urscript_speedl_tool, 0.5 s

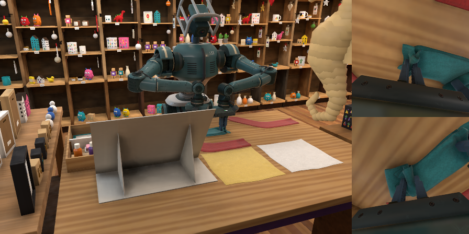R 102 528 1357, -1 100 0, 95 1 -31, 22. L 241 544 1371, -2 100 0, -95 -1 -30, 8. Base. Camera 560, 0 33 94, 100 1 0

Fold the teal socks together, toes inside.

speedl(in_tool([0.001, 0.000, -0.009, 0.00, 0.00, 0.00]), a=5) # right
rq_move(183) # right
speedl(in_tool([0.000, 0.000, 0.000, 0.00, 0.00, 0.00]), a=5) # left
rq_move(238) # left
set_base([0.000, 0.000, 0.000])
